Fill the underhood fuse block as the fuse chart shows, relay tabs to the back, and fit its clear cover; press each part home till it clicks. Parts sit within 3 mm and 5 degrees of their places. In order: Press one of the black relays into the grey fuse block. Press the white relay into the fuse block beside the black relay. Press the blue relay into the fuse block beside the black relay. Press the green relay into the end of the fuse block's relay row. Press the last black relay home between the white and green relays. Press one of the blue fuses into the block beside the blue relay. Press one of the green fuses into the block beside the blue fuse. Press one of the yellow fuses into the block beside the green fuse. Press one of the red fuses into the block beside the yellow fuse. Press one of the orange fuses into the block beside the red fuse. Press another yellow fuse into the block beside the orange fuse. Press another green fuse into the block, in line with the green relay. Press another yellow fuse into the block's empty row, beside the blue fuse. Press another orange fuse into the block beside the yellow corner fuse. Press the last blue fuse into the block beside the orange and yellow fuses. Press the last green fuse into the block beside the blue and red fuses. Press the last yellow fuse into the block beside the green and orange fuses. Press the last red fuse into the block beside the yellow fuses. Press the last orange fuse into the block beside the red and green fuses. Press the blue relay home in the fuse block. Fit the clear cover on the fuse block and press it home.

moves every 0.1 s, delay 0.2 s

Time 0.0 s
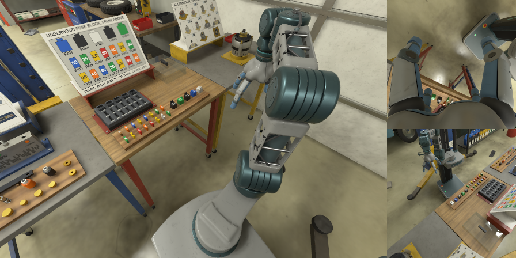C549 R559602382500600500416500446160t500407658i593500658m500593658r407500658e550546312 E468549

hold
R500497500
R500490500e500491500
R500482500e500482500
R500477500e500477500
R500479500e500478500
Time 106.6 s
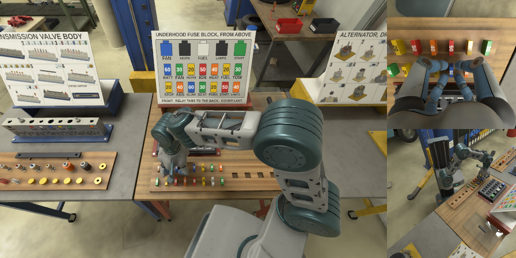C555 R484655315500600500428500569029t500476657i524500657m500523657r476500657e541556288 E529554

Rt500505500i495500500m500495500r505500500
Rt500505500i495500500m500495500r505500500
Rt500501500i498500500m500499500r501500500
Rt500505497i491500495m500492495r509500495
Rt500510494i483500490m500484490r517500490
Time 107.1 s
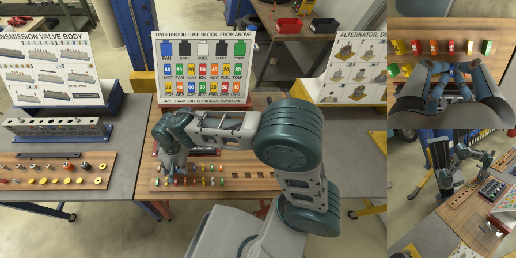C555 R484655315500600500428500569019t500481658i519500658m500519658r482500658e541556288 E529554

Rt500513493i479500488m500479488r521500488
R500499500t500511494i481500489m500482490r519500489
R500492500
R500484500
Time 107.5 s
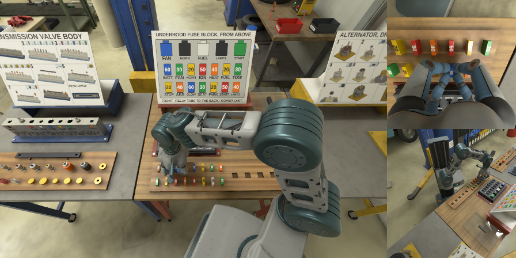C555 R484655315500600500428500569013t500484656i515500656m500516656r484500656e541556288 E529554

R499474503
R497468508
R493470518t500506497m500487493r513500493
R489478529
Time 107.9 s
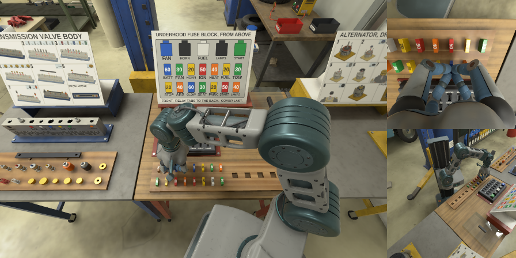C555 R484649315500600500428500569003t500488653i509500653m500511653r490500653e543554287 E529554

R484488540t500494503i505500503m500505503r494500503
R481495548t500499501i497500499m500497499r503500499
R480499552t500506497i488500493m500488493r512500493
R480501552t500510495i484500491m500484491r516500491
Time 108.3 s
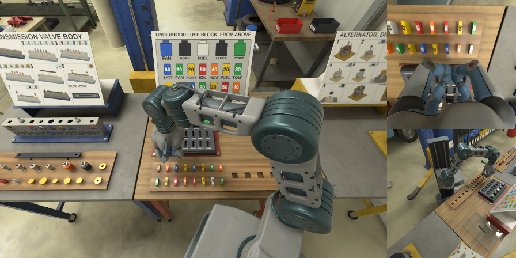C555 R479639327500600500428500569005t500487654i510500654m500511654r490500654e540555292 E529554

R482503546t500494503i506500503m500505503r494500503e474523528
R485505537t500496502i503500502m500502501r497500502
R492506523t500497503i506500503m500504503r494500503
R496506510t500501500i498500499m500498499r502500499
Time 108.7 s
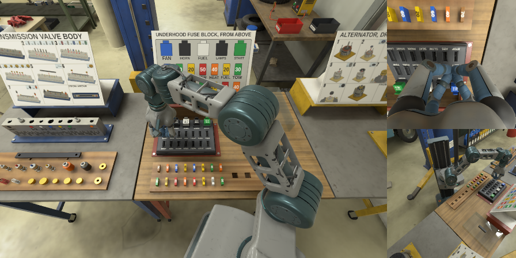C555 R471639347501600499428501569006t500487654i510500654m500512655r490500654e528564305 E529554

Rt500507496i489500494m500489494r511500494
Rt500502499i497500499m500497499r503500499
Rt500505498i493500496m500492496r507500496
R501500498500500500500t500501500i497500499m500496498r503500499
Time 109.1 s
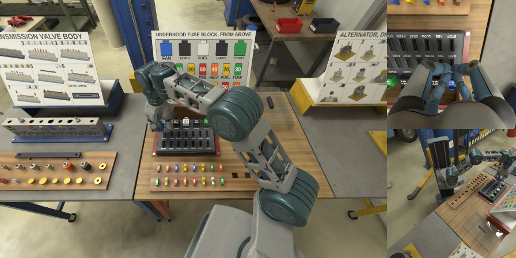C555 R469641354500600500428500569007t500486655i511500655m500512655r489500655e524567309 E529554

R503501492t500498500i502500500m500500499r499500500
R507503483t500492501i509500502m500508501r491500502
R513506468t500490502i513500503m500511502r487500503
R517508456m500510502
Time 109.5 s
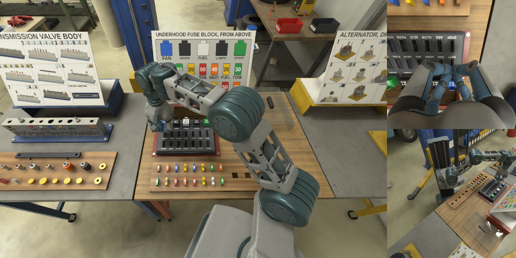C555 R469641352500600500428500569007t500486655i511500655m500512655r489500655e525567308 E529554

R519509449
R520510448
R519509451
R517508456
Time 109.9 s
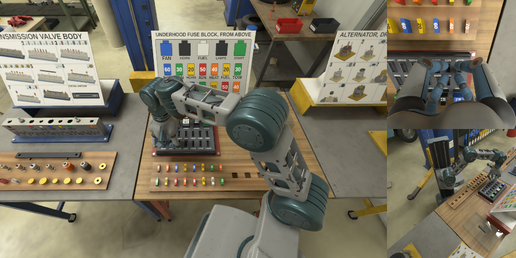C555 R476645336500600501428500569028t500477657i523500658m500523657r477500658e534560298 E529554

R513506467
R508504479
R504502490
R502501495
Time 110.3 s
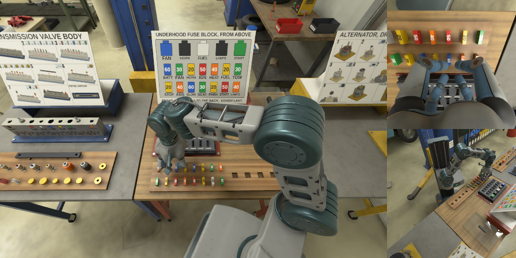C555 R483648318500600501428500569029t500476657i524500658m500524657r476500658e542555288 E529554

hold
hold
hold
hold
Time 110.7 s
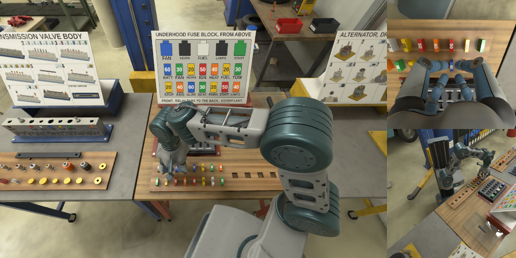C555 R484649315500600500428500569029t500476657i524500658m500524657r476500658e544554287 E529554

hold
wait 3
R500507500
R500514500
R500516500
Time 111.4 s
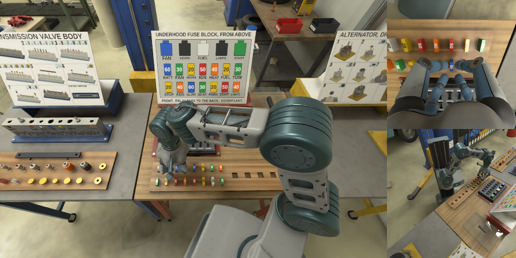C555 R484649315500600500428500569029t500476657i524500658m500524657r476500658e543554287 E529554

R500513500
R500507500
hold
hold
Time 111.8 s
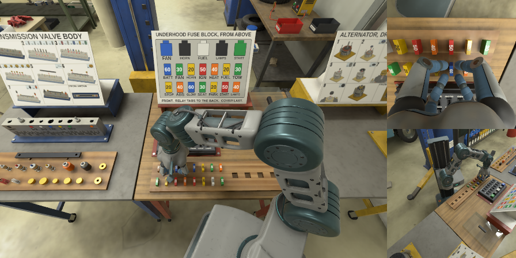C555 R484655315500600500428500569029t500476657i524500658m500524657r476500658e541556288 E529554

Rt500505500i494500500m500496500r506500500
hold
Rt500505500i494500500m500496500r506500500
Rt500504500i496500500m500495500r504500500
Rt500501500i499500499
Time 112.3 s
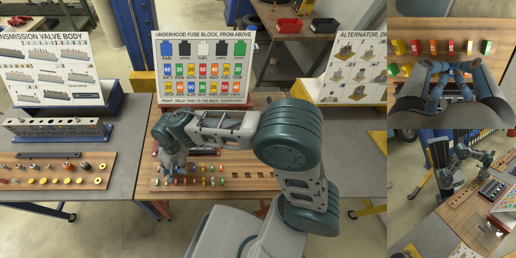C555 R484655315500600500428500569023t500480657i520500658m500522657r480500658e541556288 E529554

Rt500503498i494500497m500496498r506500497
Rt500508496i486500493m500489494r514500493
Rt500513493i479500489m500482490r520500488
R500499500t500513493i479500488m500481489r521500488
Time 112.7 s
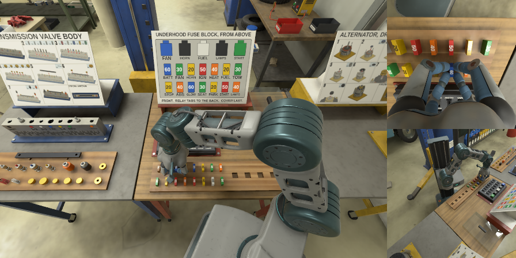C555 R484655315500600500428500569018t500482658i518500658m500519658r483500658e541556288 E529554

R500492500i479500488r521500487
R500484500
R499474503r520500488
R497468508
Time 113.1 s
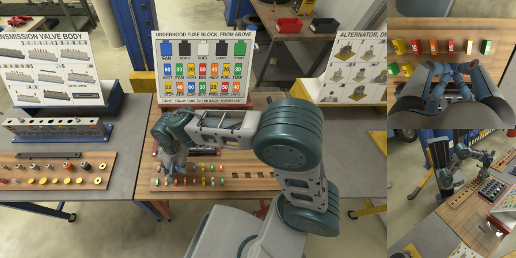C555 R484654315500600500428500569012t500485656i515500657m500516656r485500657e542556288 E529554

R493470518
R489478529500500500500
R484488540
R481495548
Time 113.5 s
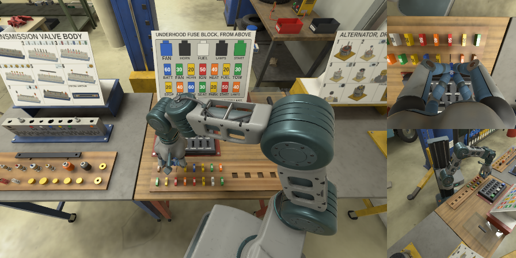C555 R482642319500600500428500569012t500485656i515500657m500516656r485500656e543554288 E529554

R480499552e473521530
R480501552
R483503546
R485505538
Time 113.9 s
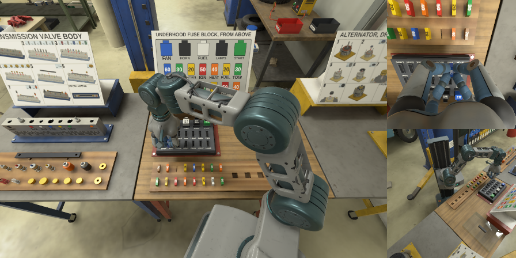C555 R475639337500600499428501569012t500485655i515500657m500516656r485500656e534559299 E529554

R491507523
R496506510
R499503502
hold
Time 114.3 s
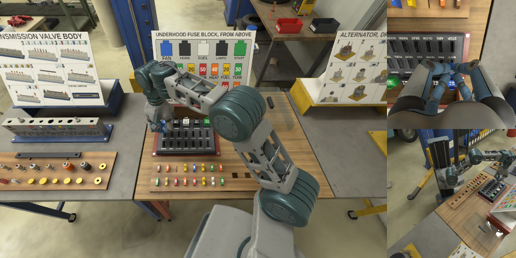C555 R469641353500600499428501569012t500485655i515500657m500516656r485500656e525567309 E529554

hold
hold
R501506501501502500500
R501512501
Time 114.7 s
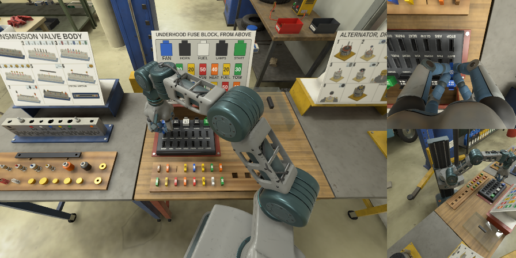C555 R469641354500600500428500569012t500485656i515500657m500516656r486500656e525567309 E529554

R500514501501502500500
R500513500
R500512500
R500512500
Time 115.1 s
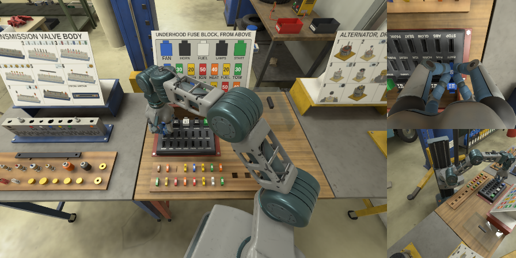C555 R469645354500600501429499571012t500485656i515500657m500516656r486500656e524568309 E529554

R500513500
R500515500
R500515501
R500511500
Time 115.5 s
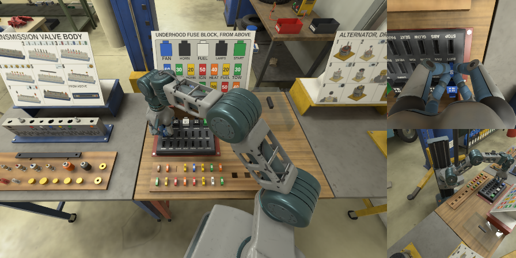C555 R468648355500600502430498571012t500485655i515500657m500516655r486500656e524569310 E529554

hold
hold
R500506500t500506498i489500495m500491496r510500495
R500502500t500500501i499500500m500500501r501500500
R500501500t500498500i502500500m500502500r498500500
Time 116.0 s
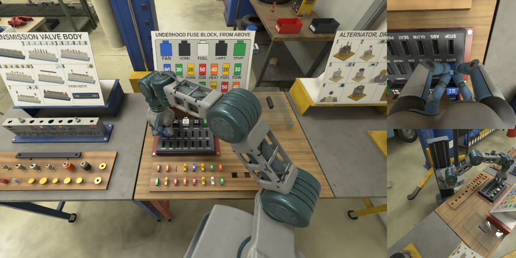C555 R468649355499600502430498571012t500485655i515500656m500516656r486500656e524569310 E529554

R500499500t500496500i504500500m500504500r496500500
R500493499t500491500i510500500m500508500r490500500
R500486499t500489501i511500500m500510500r488500500
R500480495t500492501i508500500m500506501r491500501
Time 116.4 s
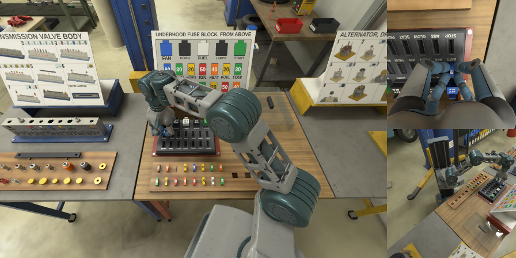C555 R469648354500600501430499571020t500481656i519500657m500520656r482500657e524569309 E529554

R500480489t500498501i499500500m500501501r499500501
R498487474500499500500t500505499i491500498m500493498r509500498
R498494460499499500500t500504500i497500500m500497500r503500500
R498498451499499500500t500504499i494500498m500493498r507500498e510489477
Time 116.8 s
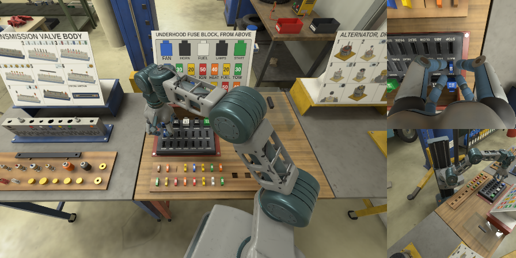C555 R469641351500600502430499571035t500473657i526500657m500526657r473500657e525566307 E529554

R497499448499498500500t500499501i502500501m500502501r499500501e510490476
R497500447t500499501m500502501r498500501e510491476
R497501447
R498504447
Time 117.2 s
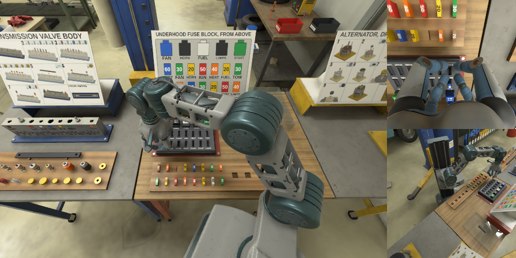C555 R467640330500600501428499569027t500476657i522500656m500522656r479500657e529561298 E529554

R497507449
R498511456
R498515466
R499515479
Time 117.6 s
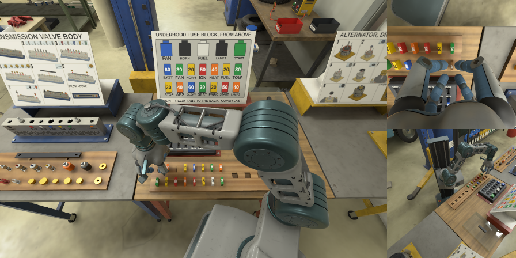C555 R466643309500600501428499569029t500476658i523500657m500524657r476500657e533557288 E529554

R500513490499500500500
R500509497
R500505499
hold
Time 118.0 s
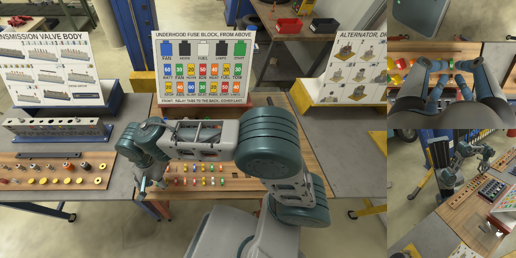C555 R466648301500600500428500569029t500476658i523500657m500524657r476500657e532557284 E529554

hold
hold
R500507500
R500514500
R500516499
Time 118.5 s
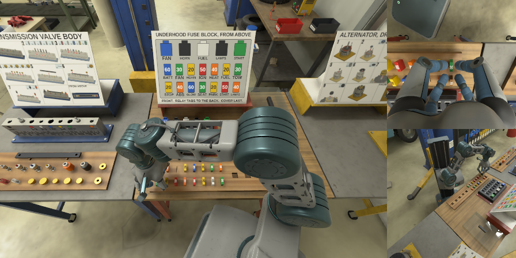C555 R466649301500600500428500569029t500476658i523500657m500524657r476500657e532557284 E529554

R500513500
R500508500
hold
hold
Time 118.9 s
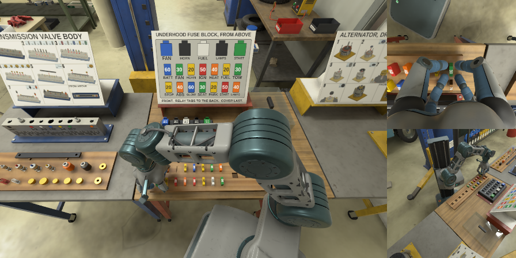C555 R466655300500600500428500569029t500476658i523500657m500524657r476500657e530559285 E529554

Rt500505500i496500500m500496500r505500500
hold
Rt500506500i495500500m500496500r505500500
Rt500505500i495500500m500496500r505500500
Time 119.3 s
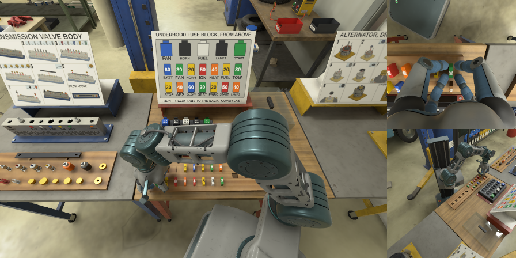C555 R466656300500600500428500569025t500478658i522500657m500522657r479500657e529559285 E529554

Rm500496500
Rt500503498i496500498m500496498r504500498
Rt500508495i488500493m500488494r512500493
Rt500512493i483500490m500483491r517500490
R501498500t500512494i482500490m500483491r518500490
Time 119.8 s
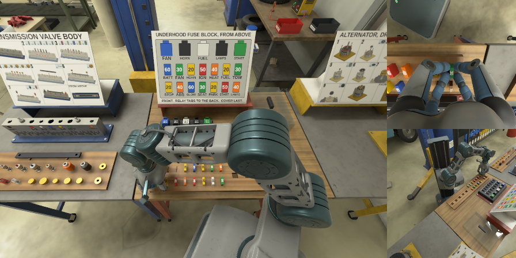C555 R466656300500600500428500569017t500483658i518500658m500519658r483500658e529559285 E529554

R501492500t500512493i481500489m500482489r519500489
R500484500m500482489
R500474503i481500489
R502468508t500512494
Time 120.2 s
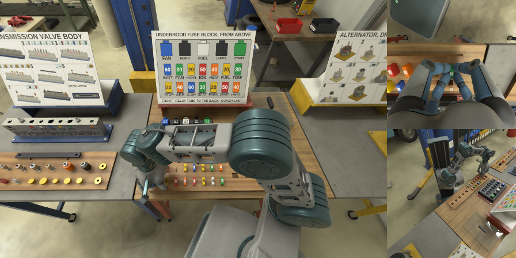C555 R466654300500600500428500569013t500485656i516500656m500516656r485500656e530559285 E529554

R505470520
R506477531
R509487543
R511494551
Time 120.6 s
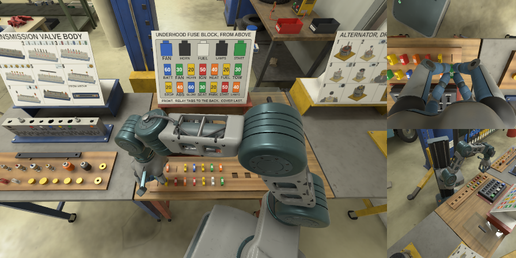C555 R467643305499600500428499569013t500485656i516500656m500516656r485500656e534556286 E529554

R512498555
R511500556e496512524
R511500556e496515525
R512501555
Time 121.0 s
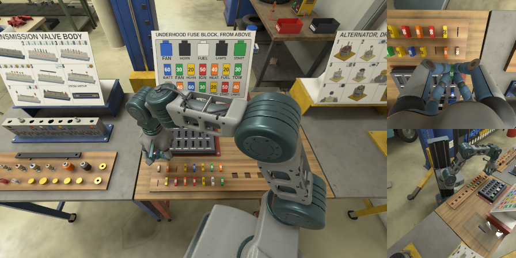C555 R471639325500600500428500569013t500485656i516500656m500516656r485500656e534557293 E529554

R511503548
R508505539
R504506524
R502505510
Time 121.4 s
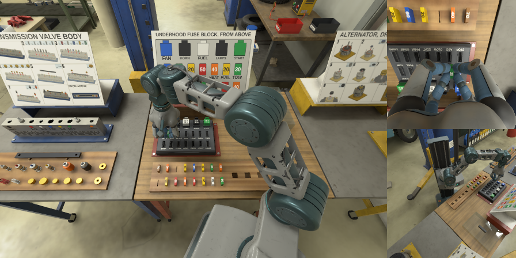C555 R476639347500600499428500569013t500485656i516500656m500516656r485500656e532563304 E529554

R501503502
R500501500
hold
hold
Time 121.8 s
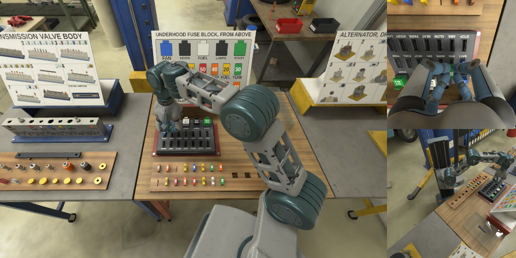C555 R477641354500600500428500569013t500485656i516500656m500516656r485500656e531565308 E529554

hold
R501505499500501500500
R501511498500501501500
R501514498
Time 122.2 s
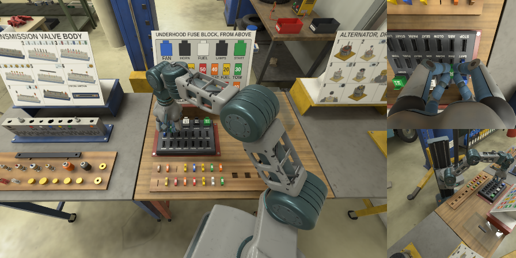C555 R477641354500600500428500569013t500485656i516500656m500516656r485500656e531565307 E529554

R500513499
R500513500
R500512500
R501513500
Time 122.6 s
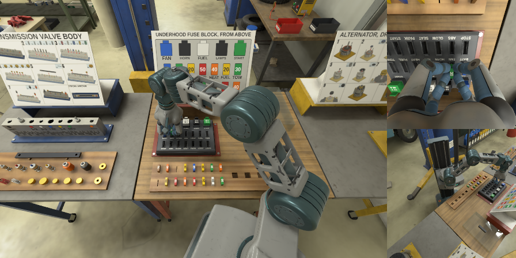C555 R477646353499600500428499570013t500485656i516500656m500516656r485500656e531566308 E529554

R501513500
R501513500
hold
hold
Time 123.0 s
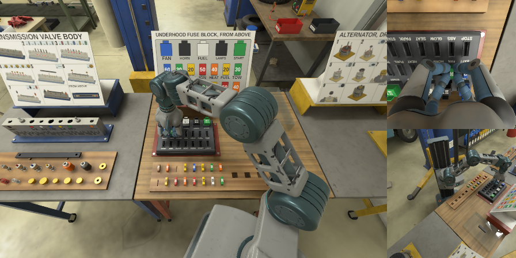C555 R477649354498600501429499570012t500485656i516500656m500516655r485500656e531567308 E529554

R500505500t500506497i490500495m500491495r510500495
R500501500t500500501i499500500m500500501r500500501
R501499500t500498500i502500500m500502500r498500500
R501497500t500496500i504500500m500504500r496500500
R501492500t500491500i508500500m500508500r491500500
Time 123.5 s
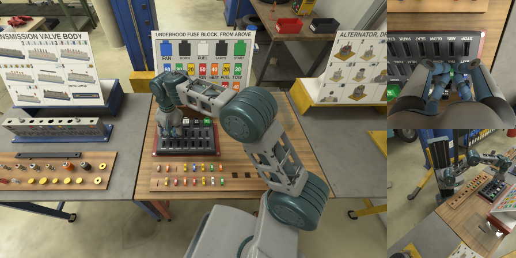C555 R477649353499600500429499570014t500484656i517500656m500517656r484500656e531566308 E529554

R500485499t500490500i509500500m500510500r489500500
R502481496t500493501i507500501m500507501r493500501
R504480490t500499501i502500501m500502501r499500501
R509486476t500505499i493500498m500493498r508500498
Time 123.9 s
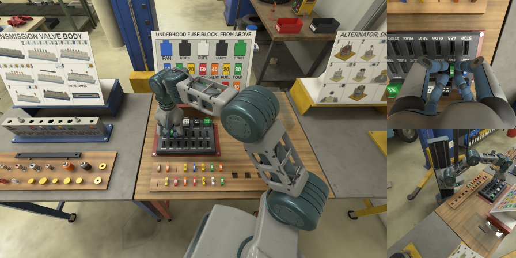C555 R477646353499600500429499570031t500475657i524500656m500525656r476500657e532565307 E529554

R515494463t500503500i497500500m500497500r503500500
R519498455500500499500t500503499i495500498m500495498r505500498
R520500452t500508497i488500495m500489495r512500495
R519503451499499499500t500501500i499500500m500499500r502500500
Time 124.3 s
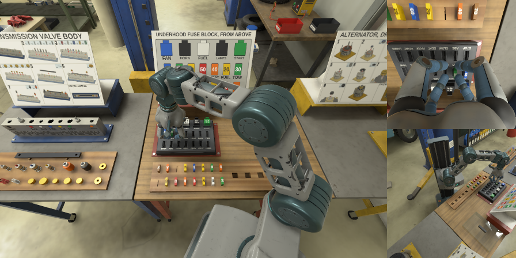C555 R481640344499600500429499570028t500476657i523500656m500524656r478500656e538560301 E529554

R519506453t500504499i494500498m500495499r506500498
R516512460t500495503i507500504m500506504r492500504
R512516469t500496502
R507517482
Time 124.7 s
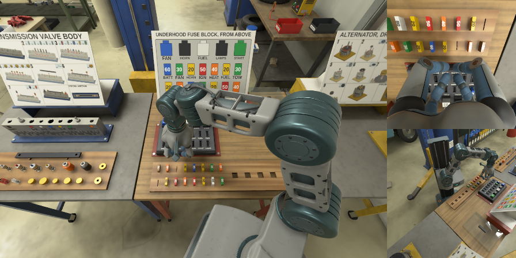C555 R489641324500600501428499569020t500480656i518500654m500519654r484500655e548553288 E529554

R504514492i503500501
R502509497r498500500
R500505499
hold
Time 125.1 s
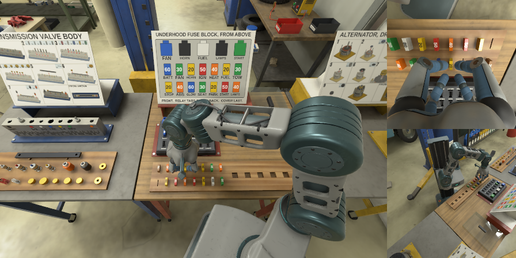C555 R493648315500600500428500569028t500476658i523500658m500523657r477500658e551552285 E529554

hold
hold
hold
R500506501e499506499
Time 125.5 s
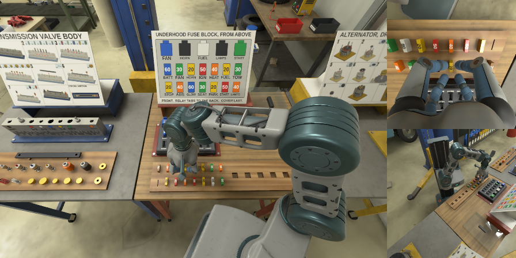C555 R493649315500600500428500569028t500476658i524500658m500523657r476500657e550552285 E529554

R500513501e497508500
R501515500e496504502
R500513500
R500507500
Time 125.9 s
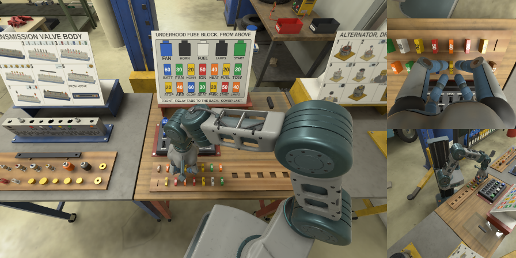C555 R493653315500600500428500569028t500476658i524500658m500524657r476500657e549554285 E529554

hold
hold
Rt500505500i495500500m500495500r505500500
hold
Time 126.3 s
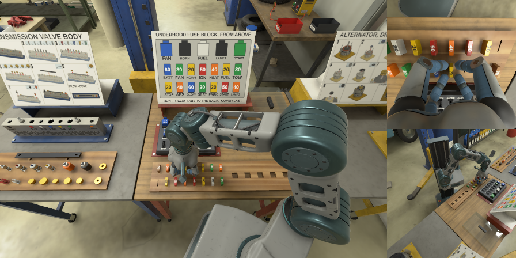C555 R493655315500600500428500569028t500476658i524500658m500524657r476500657e548555286 E529554

R500500500t500505500i495500500m500495500r505500500
Rt500504500i495500500m500495500r505500500
Rt500504498i494500497m500494497r506500497
Rt500509495i486500493m500486493r514500493
